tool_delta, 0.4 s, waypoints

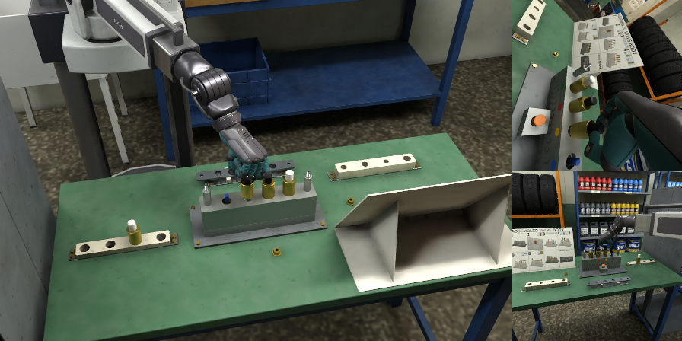R -33 858 897, -16 95 -28, 88 1 -47, 0, tips 18 33 104, 18 61 105, 7 33 70, -7 29 65, -17 31 57. Base. Camera 1014, -1 68 74, 100 1 0

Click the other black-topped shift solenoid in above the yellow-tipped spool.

R501500503500500500501t500504497i501493497m500500501r500500499l501500501
